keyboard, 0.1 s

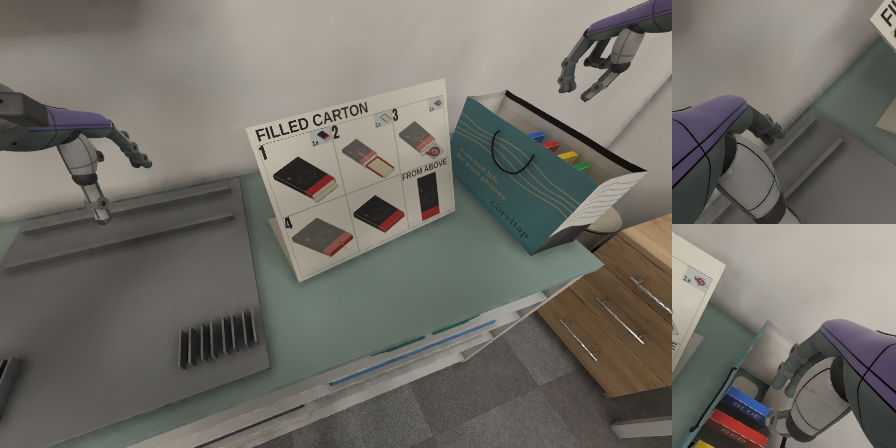R 429 205 491, 0 100 -1, -34 1 94, 21, tips 15 28 124, 24 65 125, 6 65 125, -10 40 66. L -305 256 293, 0 100 0, 6 0 -100, 96, tips 15 12 123, 23 -104 125, 6 -107 125, -10 -40 66. Base. Head -19 49. Camera 491, 0 76 65, 100 0 0

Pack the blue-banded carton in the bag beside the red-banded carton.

esc
